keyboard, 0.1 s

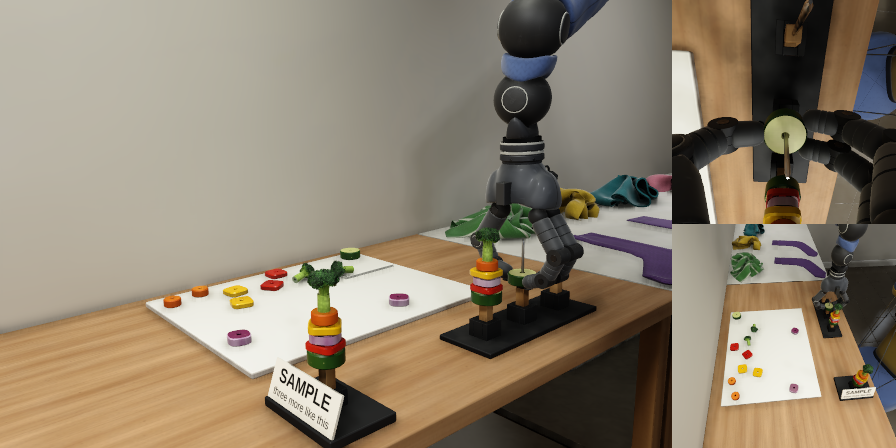R 261 283 848, 2 100 -2, 61 -2 -79, 31, tips 0 -28 158, 15 26 159, -15 25 160. Camera 349, -1 21 98, 100 4 0

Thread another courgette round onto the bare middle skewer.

> f2 x14 thumb 0 -3 1 index 0 3 1 middle 0 3 1
